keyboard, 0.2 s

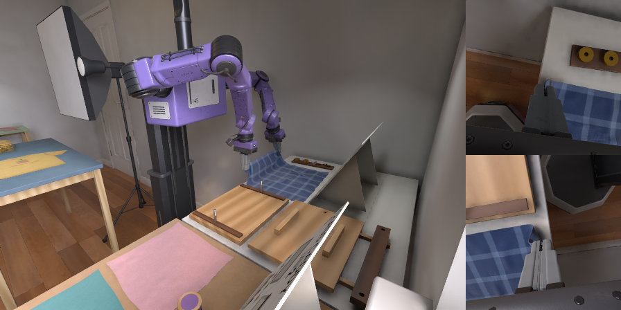R 45 375 942, -1 100 0, -78 0 63, 2. L 235 367 1179, 27 90 34, 78 0 -63, 2. Base. Camera 1239, -1 32 95, 100 3 0

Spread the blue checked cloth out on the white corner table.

R> a14 f21 w11 x2 L> a13 f20 w11 x2
